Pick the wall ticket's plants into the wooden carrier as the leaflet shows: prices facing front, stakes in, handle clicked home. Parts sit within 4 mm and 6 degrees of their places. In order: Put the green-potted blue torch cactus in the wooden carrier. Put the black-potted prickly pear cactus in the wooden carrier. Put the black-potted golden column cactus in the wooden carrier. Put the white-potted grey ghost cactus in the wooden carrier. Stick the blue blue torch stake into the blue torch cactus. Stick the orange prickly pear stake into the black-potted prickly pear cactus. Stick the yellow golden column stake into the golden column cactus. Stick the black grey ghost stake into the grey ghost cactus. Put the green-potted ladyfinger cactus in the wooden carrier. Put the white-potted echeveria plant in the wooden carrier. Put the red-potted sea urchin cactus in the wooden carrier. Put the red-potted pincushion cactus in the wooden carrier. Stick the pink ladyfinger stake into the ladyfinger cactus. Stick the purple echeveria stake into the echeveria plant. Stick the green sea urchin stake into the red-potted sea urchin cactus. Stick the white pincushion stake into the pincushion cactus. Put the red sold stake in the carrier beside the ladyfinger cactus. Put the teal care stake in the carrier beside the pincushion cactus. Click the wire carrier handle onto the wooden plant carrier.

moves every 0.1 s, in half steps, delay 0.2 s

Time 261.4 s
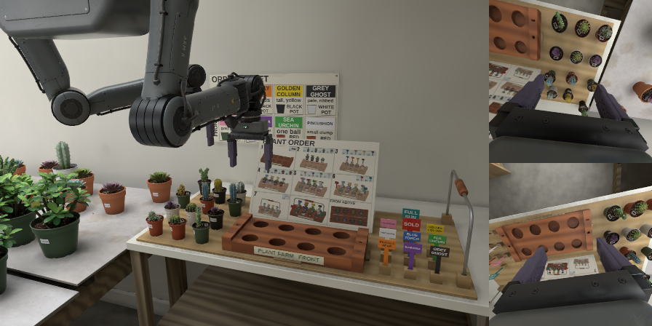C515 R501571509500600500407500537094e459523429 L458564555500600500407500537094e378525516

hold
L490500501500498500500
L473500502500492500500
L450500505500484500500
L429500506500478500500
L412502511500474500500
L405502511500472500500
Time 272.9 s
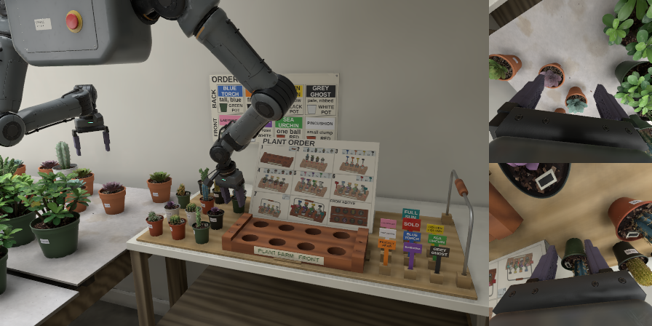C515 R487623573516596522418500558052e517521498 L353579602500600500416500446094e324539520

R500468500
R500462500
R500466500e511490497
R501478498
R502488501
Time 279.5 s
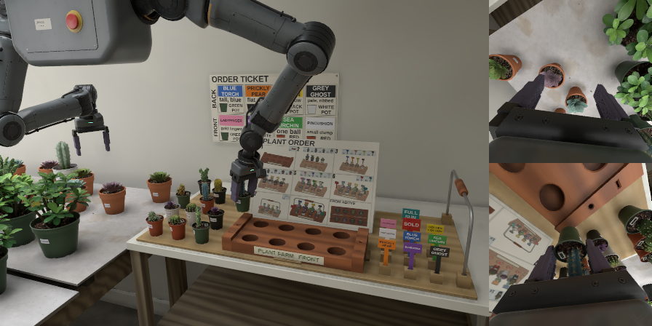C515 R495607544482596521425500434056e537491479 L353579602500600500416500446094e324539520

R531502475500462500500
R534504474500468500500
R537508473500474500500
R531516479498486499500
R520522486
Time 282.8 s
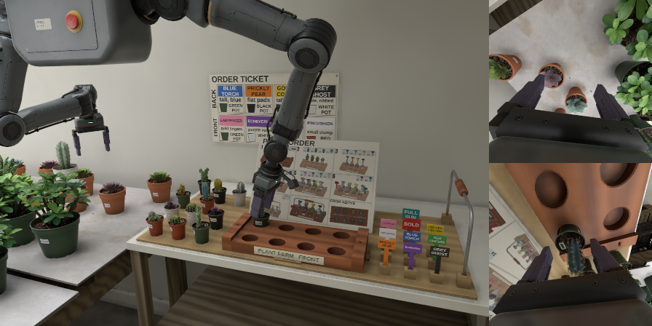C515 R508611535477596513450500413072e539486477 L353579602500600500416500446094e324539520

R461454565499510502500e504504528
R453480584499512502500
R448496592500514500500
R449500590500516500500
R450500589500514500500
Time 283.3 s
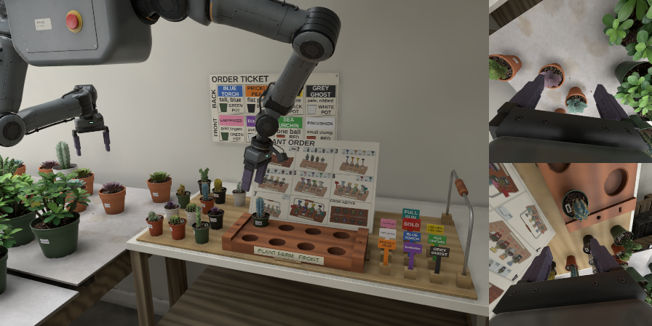C515 R499597551477596515444500417072e539490485 L354579602500600500416500446094e324539520

R449500590500514500500
R448500592500516500500
R449500590500516500500
R449500590500514500500
R450500589500514500500e459528580
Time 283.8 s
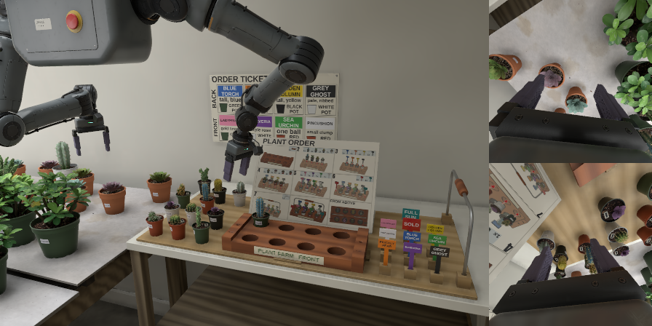C515 R485597576480596518432499426072e531503505 L353579602500600500416500446094e324539520

R450498589501514498500e457522579
R450498591501516498500e451520578
R450500589500516500500
R450500589500514500500
R449500590500514500500
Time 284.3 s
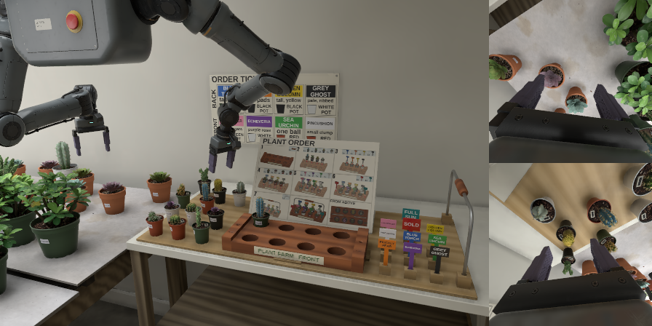C515 R472597598482596521423500436072e521509523 L354579602500600500416500446094e324539520

R450500589500514500500
R453498584501514498500
R459498573501512498500
R467500555502510501500
R480500537502508501500
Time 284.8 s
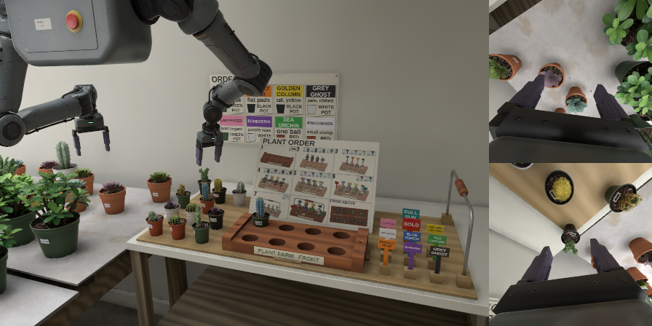C515 R457597625486596523415500448072e499510547 L353579602500600500416500446094e324539520

R491500518
hold
hold
hold
hold
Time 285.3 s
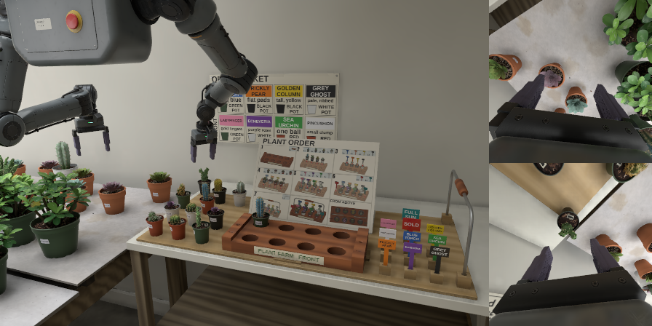C515 R453597632486596524413499452072e494510551 L353579602500600500416500446094e324539520

R500520500
R500542500
R498566499
R498582499
R500580500
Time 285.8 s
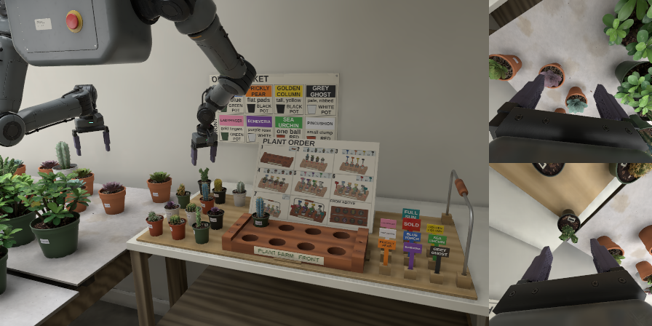C515 R453602632486596524413499452072e492511551 L354579602500600500416500446094e324539520

R500566500
R500548500501500498500
R500536500
R500518500
hold
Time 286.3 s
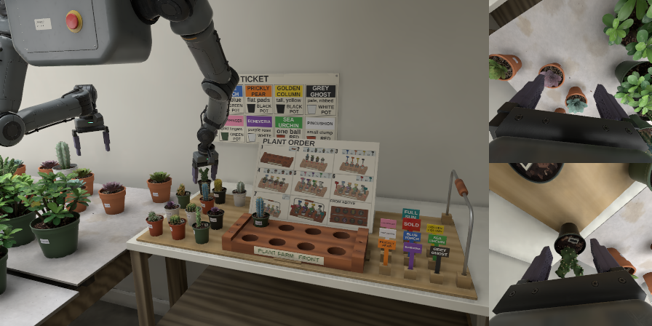C515 R453622631487596524413500451072e476514554 L353579602500600500416500446094e324539520

hold
R502502501500500500480
R500502500
hold
hold
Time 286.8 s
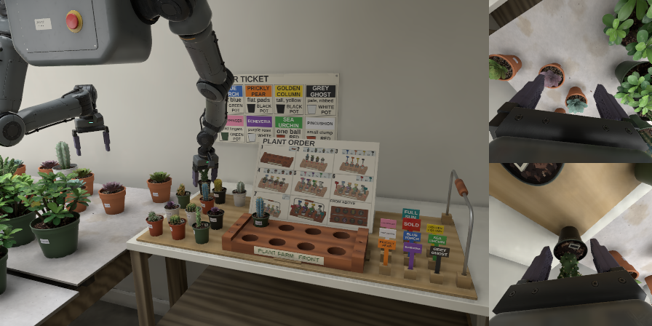C515 R453624631487596524413500451072e475514554 L354579602500600500416500446094e324539520

hold
hold
R500498500
R500486500
R499470502
R499448502
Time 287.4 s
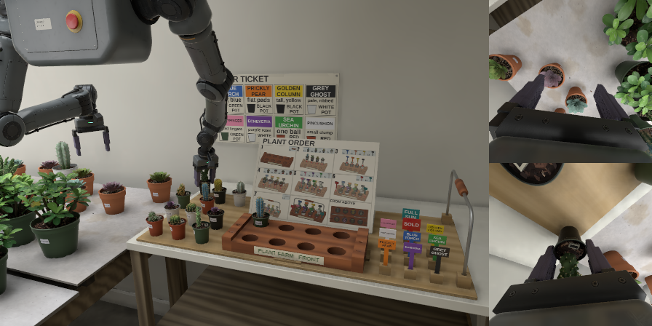C515 R453623631487596524413500451056e477515553 L353579602500600500416500446094e324539520

R500432500e559484491
R503426499
R502430501
R500448500
R499466502
